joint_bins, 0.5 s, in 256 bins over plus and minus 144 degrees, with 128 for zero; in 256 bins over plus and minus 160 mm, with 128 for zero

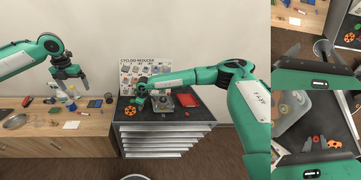R joints 100 22 -113 100 -83 69 12, 557 -47 14, -1 1 -100, -89 45 1, 31. L joints 102 59 -80 112 104 -106 55, 510 306 236, 0 0 -100, 0 -100 0, 110. Torso joints 690. Base. Camera 141 0 531, 76 -1 -65, -1 -100 0

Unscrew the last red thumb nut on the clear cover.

131 129 129 129 130 129 138 72 128 128 128 128 128 128 128 255 128 128 128 128
